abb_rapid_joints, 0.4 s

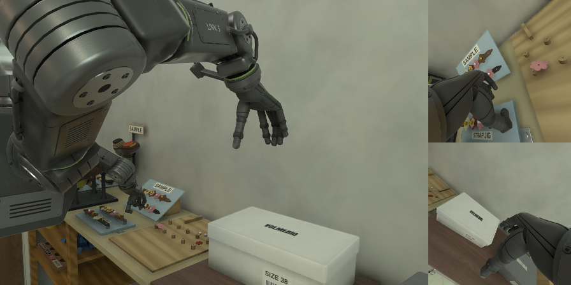R joints 36 121 -12 124 112 -64 26, 373 -372 419, 0 0 -100, 100 0 0, 81, tips 13 -10 103, 18 89 104, 3 90 105, -11 90 102, -24 88 86. L joints 88 59 -116 111 40 -69 90, 501 307 64, -11 12 -99, -93 -37 5, 28, tips 13 -11 91, 13 -68 92, 5 -37 62, -8 -33 55, -18 -33 50. Torso joints 758. Base. Camera -104 -767 494, 68 72 -13, 73 -68 2
T_ROB_R: MoveAbsJ [36.4,121.3,-11.5,123.8,111.6,-64.0,25.7], vmax, fine, tool0;
T_ROB_R: g_MoveTo 80.6;
T_ROB_R: Set_thumb [12.5,-10.4,103.3];
T_ROB_R: Set_index [17.7,89.0,104.3];
T_ROB_R: Set_middle [3.3,89.6,105.3];
T_ROB_R: Set_ring [-10.5,89.9,102.2];
T_ROB_R: Set_little [-23.7,87.8,85.8];
T_ROB_L: MoveAbsJ [87.8,58.6,-116.2,110.8,40.2,-68.7,89.8], vmax, fine, tool0;
T_ROB_L: g_MoveTo 28.4;
T_ROB_L: Set_thumb [13.0,-11.4,90.5];
T_ROB_L: Set_index [13.2,-67.9,91.6];
T_ROB_L: Set_middle [5.3,-37.0,61.8];
T_ROB_L: Set_ring [-7.9,-33.4,55.2];
T_ROB_L: Set_little [-17.6,-32.8,50.4];
Set_torso [757.8];
Set_base [0.0,0.0,0.0];

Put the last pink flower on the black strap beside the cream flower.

T_ROB_R: MoveAbsJ [36.7,121.3,-11.5,123.8,111.8,-64.2,25.7], vmax, fine, tool0;
T_ROB_L: MoveAbsJ [89.8,27.8,-122.8,86.1,57.7,-80.1,97.2], vmax, fine, tool0;
T_ROB_L: g_MoveTo 28.9;
T_ROB_L: Set_thumb [13.0,-11.6,90.5];
T_ROB_L: Set_index [12.9,-68.2,90.8];
T_ROB_L: Set_middle [5.3,-37.0,61.0];
T_ROB_L: Set_ring [-7.9,-33.4,55.1];
T_ROB_L: Set_little [-17.4,-32.8,50.5];
Set_base [-0.1,-0.1,0.0];
